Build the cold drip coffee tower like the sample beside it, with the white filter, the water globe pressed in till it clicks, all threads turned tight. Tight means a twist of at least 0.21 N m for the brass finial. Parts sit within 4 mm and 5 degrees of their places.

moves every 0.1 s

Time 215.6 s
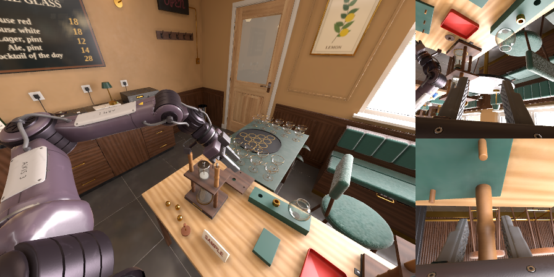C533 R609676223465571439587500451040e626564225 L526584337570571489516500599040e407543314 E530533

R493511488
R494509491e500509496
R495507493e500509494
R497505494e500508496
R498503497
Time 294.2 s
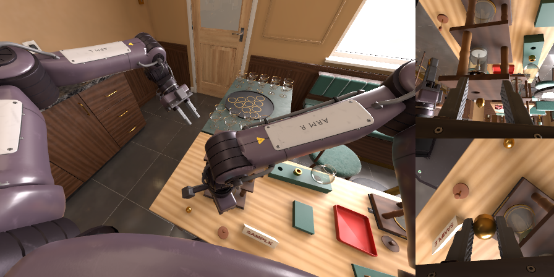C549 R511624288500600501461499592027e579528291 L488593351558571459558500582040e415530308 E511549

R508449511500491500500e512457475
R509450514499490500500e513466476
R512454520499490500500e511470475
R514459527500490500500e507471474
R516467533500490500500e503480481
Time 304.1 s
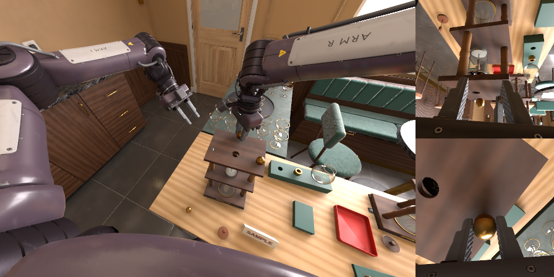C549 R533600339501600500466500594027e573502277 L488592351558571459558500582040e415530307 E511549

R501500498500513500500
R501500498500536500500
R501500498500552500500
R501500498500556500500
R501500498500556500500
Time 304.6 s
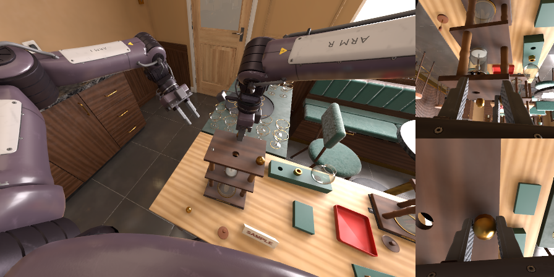C549 R533600339501600500534500594027e577507280 L488592351558571459558500582040e415530307 E511549

R501500498500557500500
R501500498500557500500
R501500498500556500500e503511507
R501500499500556500500e500505504
R501500499500557500500e498502502
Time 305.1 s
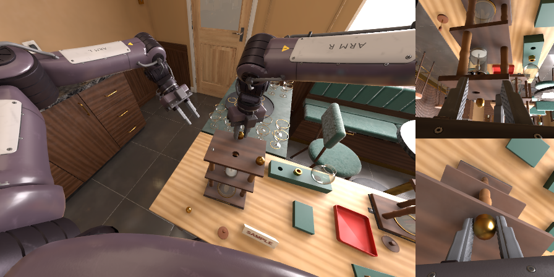C549 R532600338500600499599500513027e581513283 L488593351558571459558500582040e415530307 E511549

R501500499500557500500e499503502
R502500499500557500500e498502502
R502500499500556500500e498502502
R502500498500557499500e498502502
R502500498500557499500e498501502
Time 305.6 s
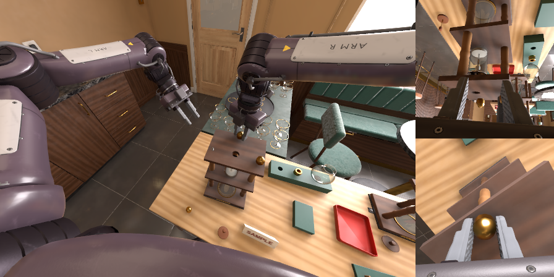C549 R532600339500600500566500425027e582513283 L488592351558571459558500582040e415530308 E511549

R502500498500557500500e498501502
R502500498500557500500e496500501
R502500498499556500500e496501502
R502500498499556500500e497502503
R502500498499557500500e497501502
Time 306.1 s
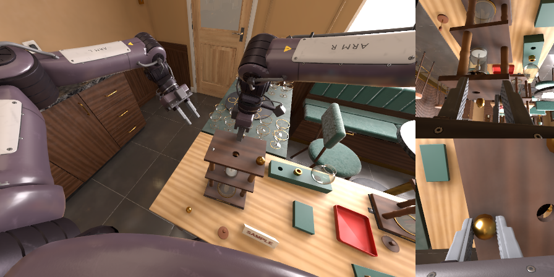C549 R532600339499600500464500407027e582513283 L488592351558571459558500582040e415530307 E511549

R502500498499557500500e497503503
R502500498499557500500e497502502
R502500498500557500500
R502500498500557500500e501510506
R502500498499543500500
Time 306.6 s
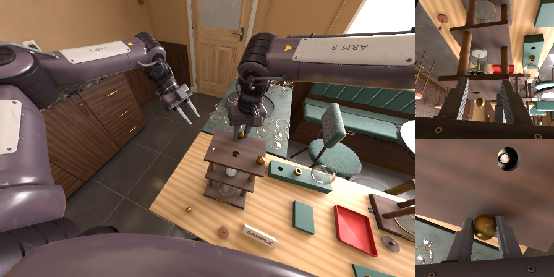C549 R533600339500600501400500500027e583515284 L488592351558571459558500582040e415530307 E511549

R501500498500520500500
R501500498500505500500
hold
hold
R501500498500500500511
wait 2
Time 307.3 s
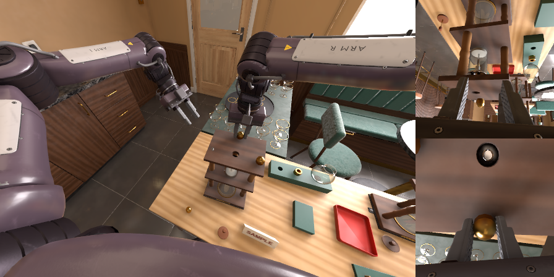C549 R532600339500600500402500518027e583516284 L488592351558571459558500582040e415530307 E511549

hold
R501499498
hold
R501499498500487500500
R501499499500464500500
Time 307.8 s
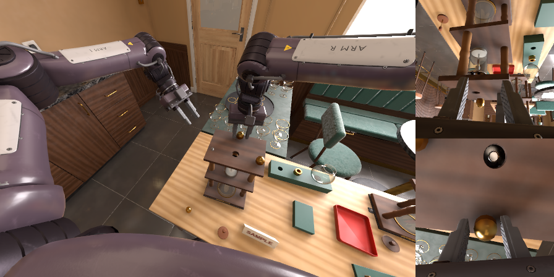C549 R533600338500600500400500502038e583516284 L488592351558571459558500582040e415530307 E511549

R501499499500448500500e492489497
R500500498500444500500
R500500498500443500500e490488495
R501499498500443501500
R501499499500444501500e490488494
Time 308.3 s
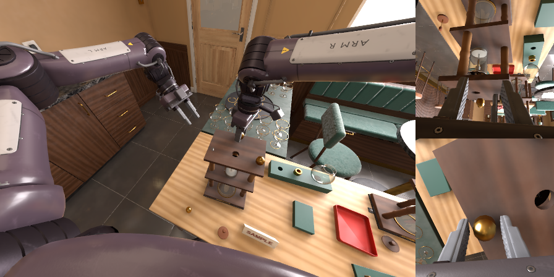C549 R533601339499600500451499413038e579509281 L488593351558571459558500582040e415530307 E511549

R501499499500444500500
R501499499501443500500
R501499498501443501500
R501500498500444501500e494497499
R501500498500444500500e496501502
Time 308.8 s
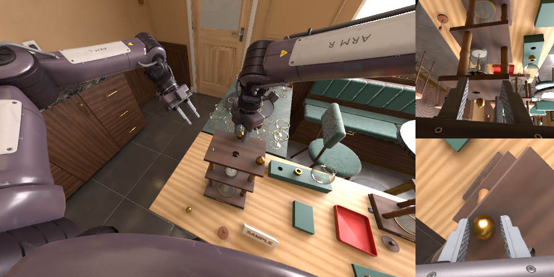C549 R533601339500600499554500416038e575504278 L488593351558571459558500582040e415530308 E511549

R501499499500443500500e497503503
R501499499500443500500e498503503
R500500498500444500500e499502503
R500500498500444501500e497501502
R501499498500443501500e497501501
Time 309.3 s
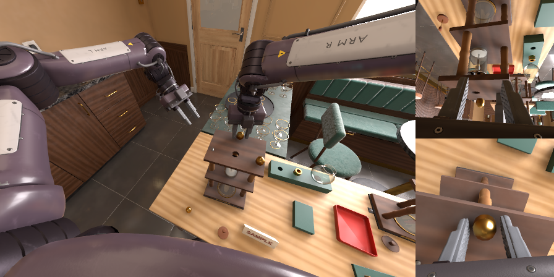C549 R532601339500600499600500498038e574504278 L488593351558571459558500582040e415530307 E511549

R502499498501443500500e498501501
R501499499501444500500e499502502
R501499499500444501500e497501502
R501499499500443501500e497501502
R500499499500443500500e498502502
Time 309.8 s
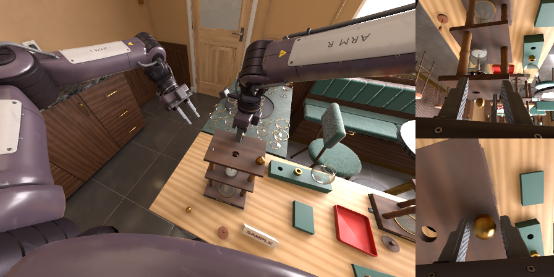C549 R533601339500600500547500588038e574503277 L488592351558571459558500582040e415530307 E511549

R501500498500444500500e499503503
R501500498500444500500e498501502
R501499499500456500462
R501499499500479500500e498501502
hold
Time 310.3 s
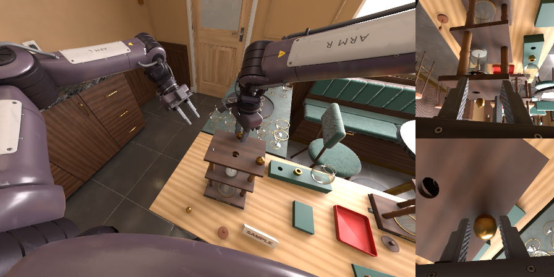C549 R533601339501600500466500594029e574503277 L488593351558571459558500582040e415530308 E511549

hold
hold
hold
R501500498500513500500
R501500498500536500500
R501500498500552500500
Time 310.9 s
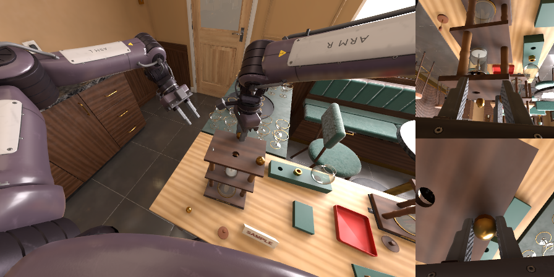C549 R533601339501600500482500598026e576505279 L488593351558571459558500582040e415530308 E511549

R501500498500556500500
R501500498500557500500
R501500498500557500500
R501500498500556500500
R501500498500556500500e501509505
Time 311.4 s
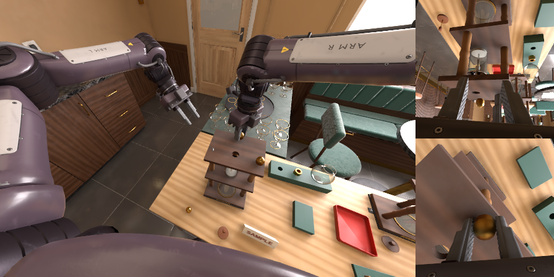C549 R532601338500600500578500562026e581513283 L488593351558571459558500582040e415530307 E511549

R501500498500556500500e498503502
R501500498500557499500e497501502
R502500498500557500500e498503503
R502500498500557500500e497501502
R502500498500557500500e498503503
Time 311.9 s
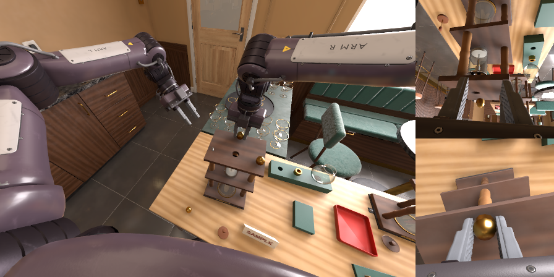C549 R532601339500600500586500450026e582513283 L488592351558571459558500582040e415530307 E511549

R502500498500556500500e497502503
R502500498499556500500e495500502
R502500498499557500500e497502503
R502500498499557499500e497502503
R502500498499557499500e496502503
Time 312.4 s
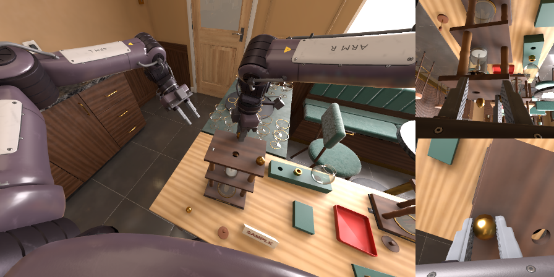C549 R532601339499600500496500400026e582513283 L488593351558571459558500582040e415530308 E511549

R502500498499557500500e496502502
R502500498499557500500e496501502
R502500498499557500500e497503503
R502500498499556500500e497502502
R502500498499556500500e498504503
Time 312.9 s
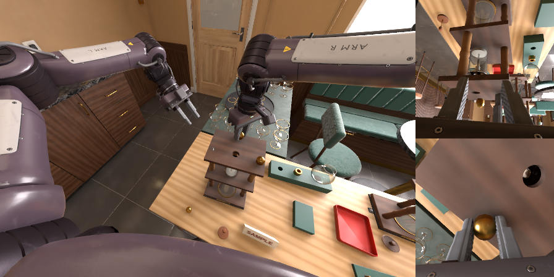C549 R533601339500600501414500448026e582513283 L488592351558571459558500582040e415530307 E511549

R502500498500557500500
R502500498500544500500
R501500498500520500500
R501500498500505500500
hold
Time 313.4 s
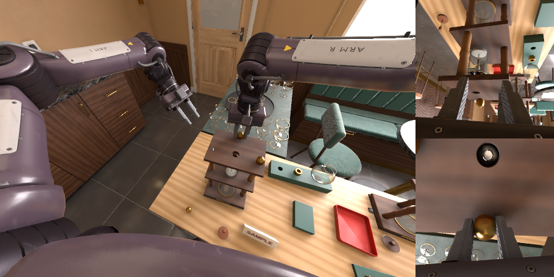C549 R532601339500600500402500518026e583517285 L488592351558571459558500582040e415530307 E511549

hold
R501500498500500500512
hold
hold
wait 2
R501499498
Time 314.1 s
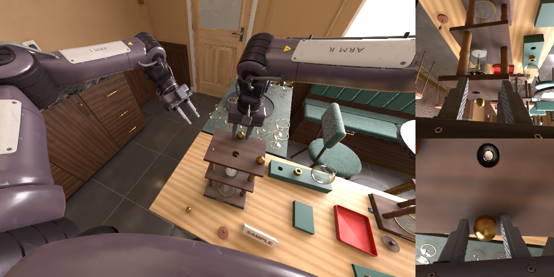C549 R532601339500600500402500519038e583517285 L488592351558571459558500582040e415530307 E511549

R501499498500486500500
R501499499500463500500e493491498
R500499499500449500500
R500499498500444501500e491488495
R501499498500443501500
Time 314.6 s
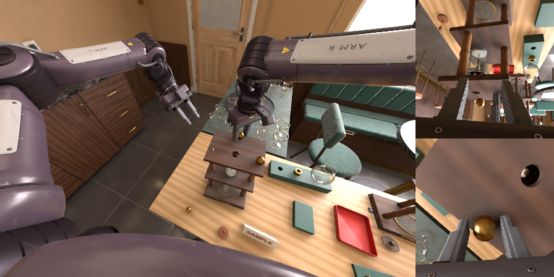C549 R532601338500600500419499442038e581512282 L488592351558571459558500582040e415530307 E511549

R502499499501444500500
R501500499501444500500e489489496
R500499498500444500500
R500499498500443500500
R501499498500443500500
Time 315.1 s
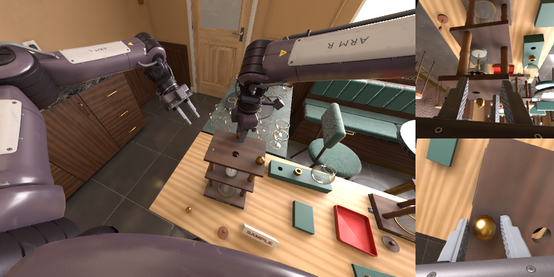C549 R532601339500600500514500401038e576505279 L488592351558571459558500582040e415530307 E511549

R502499499500444501500e493496498
R501499499500444501500e497500501
R501500498500444500500e498503503
R501500498501444500500e498503503
R501500499500443500500e497501502
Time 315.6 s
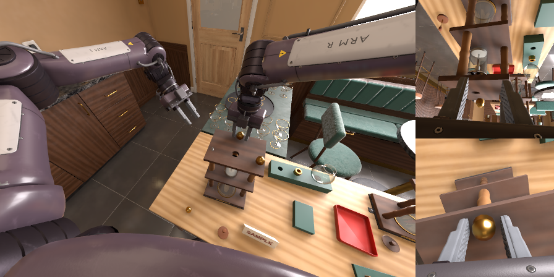C549 R533601338500600500594500466038e575504278 L488592351558571459558500582040e415530307 E511549

R501499499500443500500e497500502
R500499498500444501500e499502502
R501499498500444501500e499502502
R501500499500443500500e499502502
R501500499500443500500e497501502
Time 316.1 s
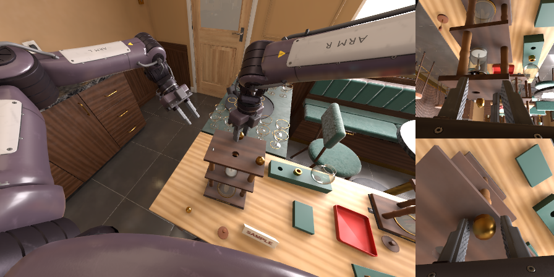C549 R532601339501600500573500568038e574504278 L488593351558571459558500582040e415530307 E511549

R501499498500444501500e498501501
R501499498500444501500e499501501
R501499499501443500500e499502502
R501499499501443500500e497501502
R501499498500457500462e497502502
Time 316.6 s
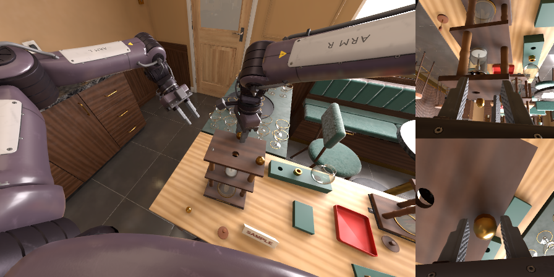C549 R533601339500600501484500599038e574503278 L488592351558571459558500582040e415530308 E511549

R500499498500480500500
hold
R501500499
hold
hold
R501500498500513500500
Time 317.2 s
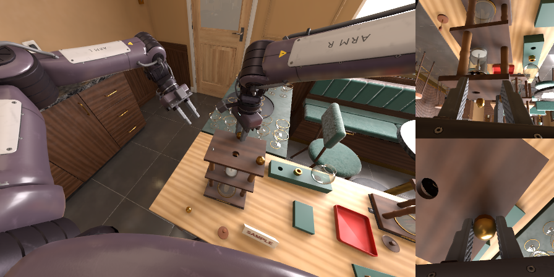C549 R532601339500600501467500594027e574503277 L488592351558571459558500582040e415530307 E511549

R501500498500536500500
R501500498500551500500
R501500498500556500500
R501500498500557500500
R501500498500557500500
